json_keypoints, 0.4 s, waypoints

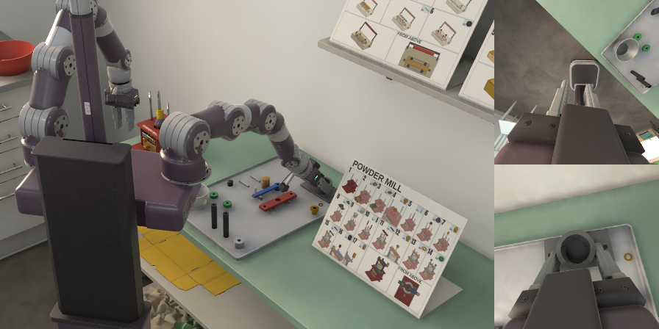R 606 -498 873, 49 -41 -76, -64 -77 0, 68. L 421 104 1141, 0 0 -100, -17 -99 0, 31. Base. Camera -1562 -653 2276, 84 16 -52, 18 -98 0
{"right": {"points": [546.7, -448.8, 964.5, 634.1, -464.7, 872.7, 578.0, -532.0, 872.8]}, "left": {"points": [421.0, 104.6, 1260.6, 416.1, 79.0, 1140.7, 425.0, 129.7, 1140.5]}, "base": [0.0, 0.0, 0.000]}

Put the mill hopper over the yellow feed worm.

{"right": {"points": [544.0, -442.7, 992.6, 628.1, -462.4, 900.6, 578.4, -521.9, 900.7]}, "left": {"points": [421.9, 102.6, 1256.6, 417.4, 78.7, 1136.8, 425.4, 124.4, 1136.3]}, "base": [-0.1, -0.2, 0.000]}
